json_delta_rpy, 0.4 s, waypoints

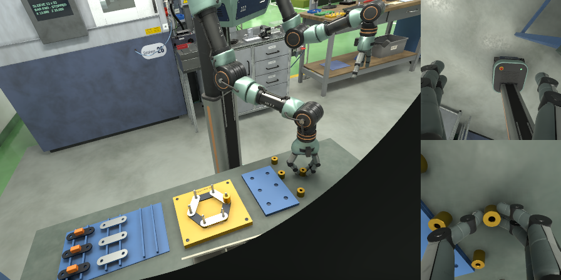R 491 -270 21, 0 0 -100, 79 61 0, 18, tips 0 -19 146, 12 16 147, -12 17 147. L 497 261 210, 0 0 -100, 0 -100 0, 126, tips 0 75 145, 12 -74 147, -12 -74 147. Base. Camera 738 -942 680, -59 56 -58, 75 65 -14

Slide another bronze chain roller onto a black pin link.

{"right": {"position": {"x": 0.8, "y": -0.3, "z": 3.1}, "grip": 0.01, "thumb": {"thumb_x": 0.0, "thumb_y": 11.1, "thumb_z": -4.7}, "index": {"index_x": 0.0, "index_y": -8.6, "index_z": -3.7}, "middle": {"middle_x": 0.0, "middle_y": -7.6, "middle_z": -3.7}}, "left": {"position": {"x": 0.2, "y": 0.1, "z": -0.1}}, "base": {"forward": 0.0, "left": -0.1, "turn_left": 0.0}}
